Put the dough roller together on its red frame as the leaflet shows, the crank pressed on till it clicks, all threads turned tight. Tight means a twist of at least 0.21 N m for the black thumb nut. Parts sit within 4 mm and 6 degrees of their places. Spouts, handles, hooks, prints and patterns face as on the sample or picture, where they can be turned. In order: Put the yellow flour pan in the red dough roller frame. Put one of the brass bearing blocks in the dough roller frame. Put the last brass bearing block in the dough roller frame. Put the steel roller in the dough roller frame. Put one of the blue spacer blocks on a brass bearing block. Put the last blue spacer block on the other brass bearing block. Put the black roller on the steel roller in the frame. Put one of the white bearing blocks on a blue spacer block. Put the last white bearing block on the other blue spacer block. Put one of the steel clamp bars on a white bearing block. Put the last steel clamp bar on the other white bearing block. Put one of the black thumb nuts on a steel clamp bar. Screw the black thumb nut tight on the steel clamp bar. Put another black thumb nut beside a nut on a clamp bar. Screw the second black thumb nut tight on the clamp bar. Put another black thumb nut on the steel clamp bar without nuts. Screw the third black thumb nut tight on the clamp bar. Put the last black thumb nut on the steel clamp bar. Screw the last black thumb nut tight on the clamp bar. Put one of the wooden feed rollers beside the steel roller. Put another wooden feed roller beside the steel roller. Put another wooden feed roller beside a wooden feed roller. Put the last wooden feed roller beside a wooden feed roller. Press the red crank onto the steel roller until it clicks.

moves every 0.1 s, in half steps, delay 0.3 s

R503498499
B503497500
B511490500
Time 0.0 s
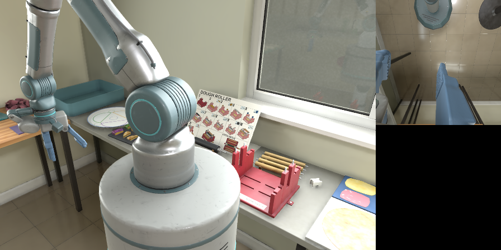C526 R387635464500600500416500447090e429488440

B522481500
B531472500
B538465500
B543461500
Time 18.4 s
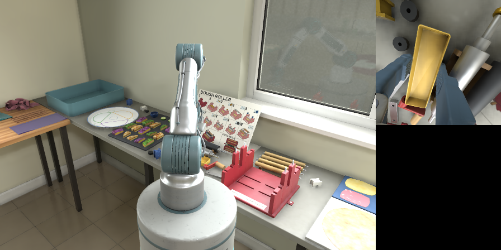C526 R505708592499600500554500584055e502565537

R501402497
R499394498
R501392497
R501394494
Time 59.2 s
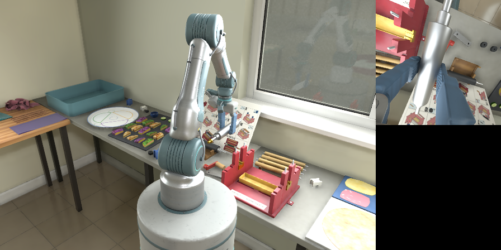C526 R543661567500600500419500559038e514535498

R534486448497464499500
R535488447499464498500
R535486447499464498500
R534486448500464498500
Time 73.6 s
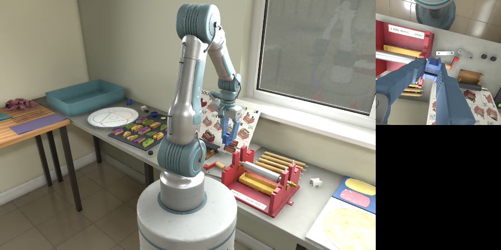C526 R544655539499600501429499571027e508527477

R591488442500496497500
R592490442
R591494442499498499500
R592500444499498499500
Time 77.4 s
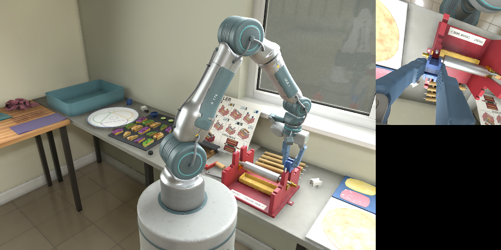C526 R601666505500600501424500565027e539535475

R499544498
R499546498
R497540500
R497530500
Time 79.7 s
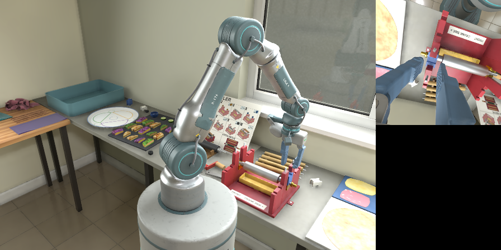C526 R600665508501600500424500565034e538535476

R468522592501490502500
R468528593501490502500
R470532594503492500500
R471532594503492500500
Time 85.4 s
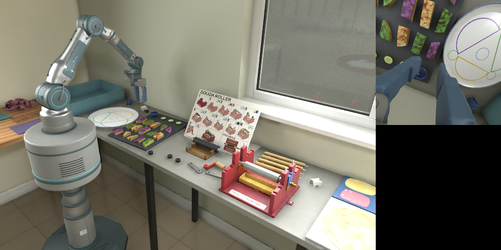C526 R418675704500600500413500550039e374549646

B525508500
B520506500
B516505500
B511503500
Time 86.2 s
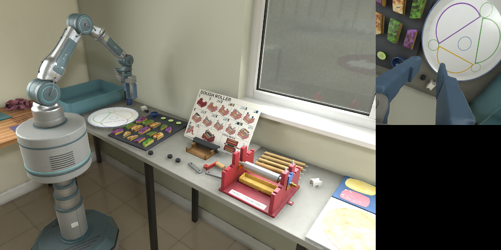C526 R400675720500600500413500550039e356549661

hold
R495500507
R492502518500498500500
R487506537500496500500
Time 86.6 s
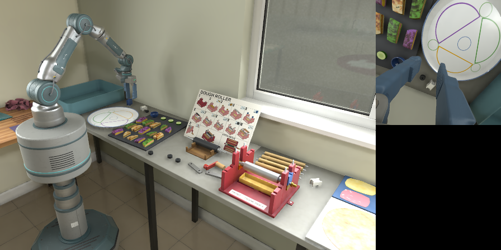C526 R400675720500600500413500550039e355549661

R483508555500496500500
R476514572500494500500
R475516584502492499500
R472518589502492499500
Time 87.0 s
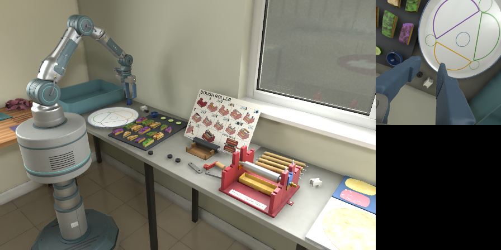C526 R398676726500600500412500548039e355551664

R471518590503492501500
R471518592503492501500
R472518592502492499500
R471520592502492499500
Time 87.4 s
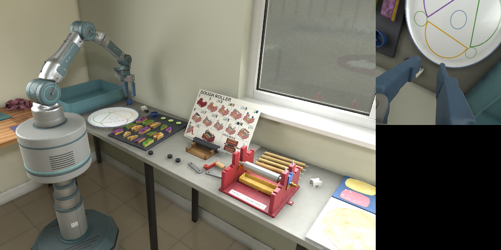C526 R393680743501600499410501544039e354559675

R472524588502492499500
R474528580503492501500
R477532569503492501500
R485532551502494499500
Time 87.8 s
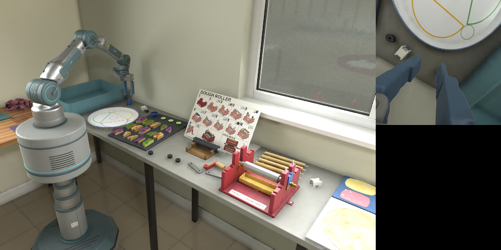C526 R386685763500600499408501538039e351573688

R490528531502496499500
R494518515
R497510505
R500504500
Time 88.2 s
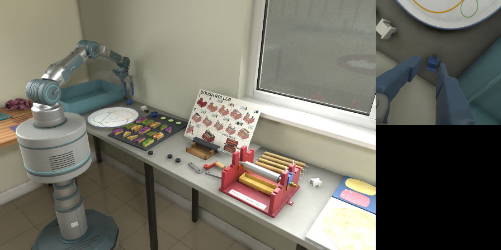C526 R381693780500600499405501532039e350589697

hold
R499498496
hold
hold
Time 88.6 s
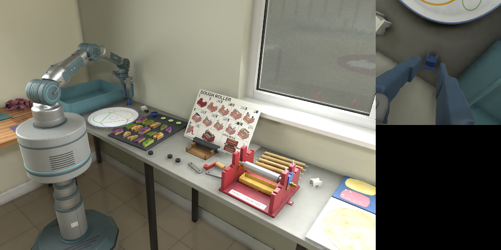C526 R381696781500600500405500532039e349593699

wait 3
R501496496
hold
R501496496
hold
hold
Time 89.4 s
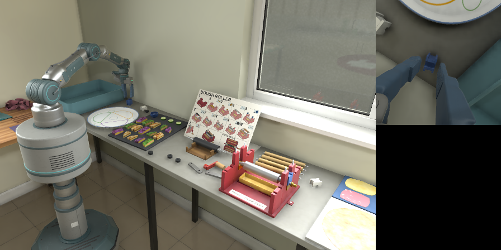C526 R381696781500600500405500532039e349593699

R501502497
R502508499
R504518501
R505524503
R504528501500502500500
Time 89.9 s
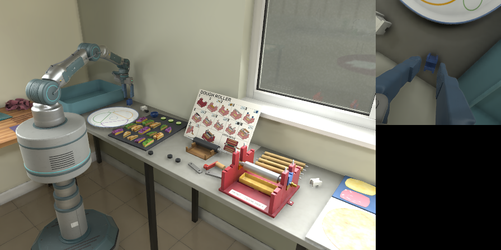C526 R381696781500600500405500532039e350593699

R504526499
R501518497
R499510498502500499478
R499502498
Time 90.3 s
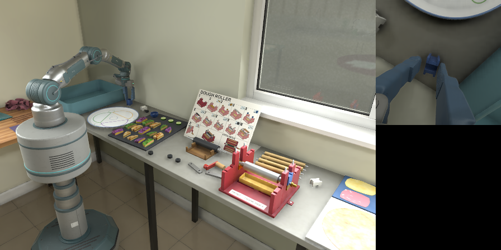C526 R382702782500600500406500533039e351599700

R501498496
hold
hold
R501496497
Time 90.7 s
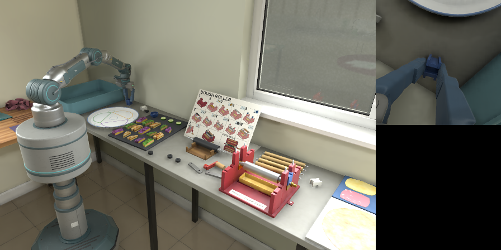C526 R383705782500600500406500533027e351601701

hold
hold
hold
R499490496
R501480491
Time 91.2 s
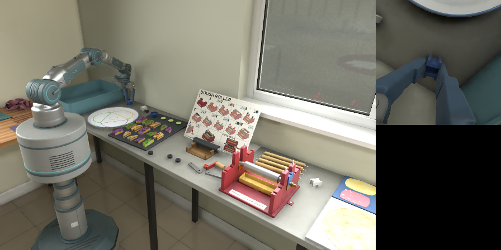C526 R383705782500600500406500533026e351601700

R508468480
R516460467500502500500
R527452450500504500500
R536448434498504501500
R541450424498504501500
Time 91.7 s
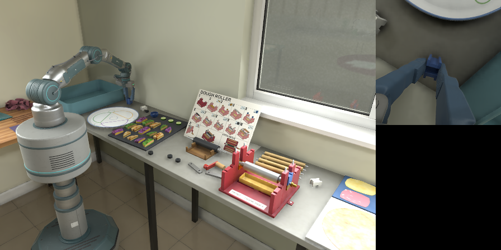C526 R384702780500600500406500533026e351597699

R544454418500506500500
R545456417
R546458415498504501500
R548460414498506501500
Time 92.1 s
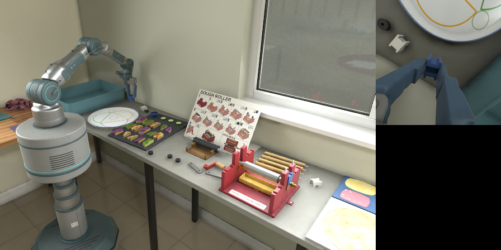C526 R391692768500600501407500536026e355582691

R548460416
R546460415500504500500
R548460414497506499500
R548460415497506499500
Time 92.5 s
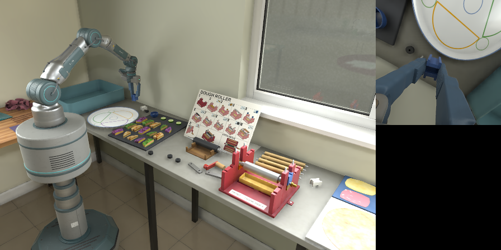C526 R402683750500600501408499539026e359568680

R548460417500504500500
R547460416500504500500
R548460415498504501500
R547462414497506499500
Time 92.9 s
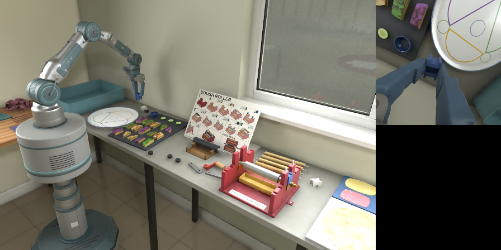C526 R412675732500600501410500543026e362558668

R547462416499506498500
R546460415500504500500
R546460417498504501500
R540466426497504499500
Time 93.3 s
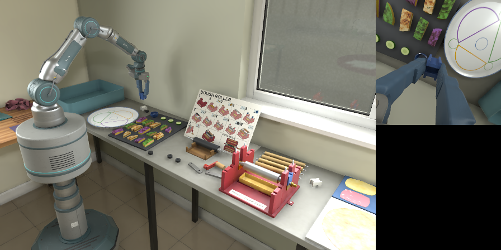C526 R423667714500600501411499546026e365552657

R533474439499504498500
R521480459
R512488477
R506492490
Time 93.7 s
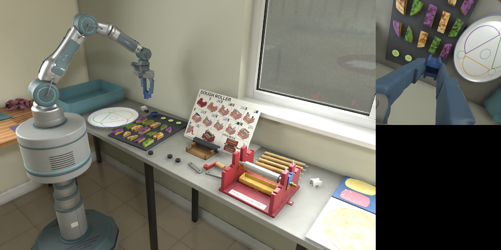C526 R433660696500600501413499549026e367547647

R503496494
R500496496
hold
hold
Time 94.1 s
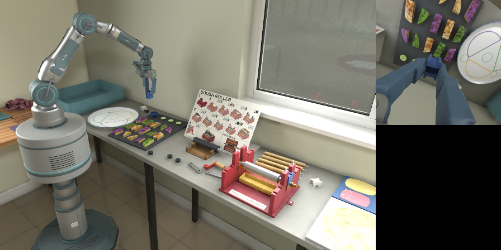C526 R437657690500600501413500550026e367546644

hold
hold
hold
R497498499
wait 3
B498499500
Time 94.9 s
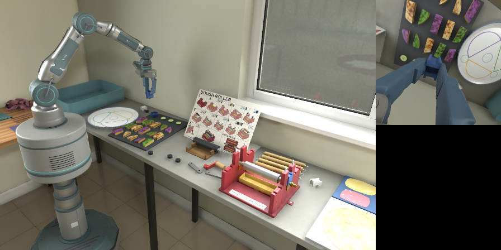C526 R437657690500600501413500550026e367546643

B491497500
R501498497 B481494500
B470491500
B461488500
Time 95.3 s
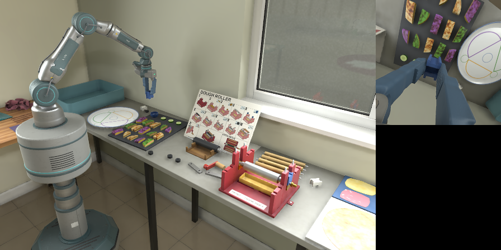C526 R437657690501600500413500550026e367546643

B453486500
B447484500
B442482500
B438481500
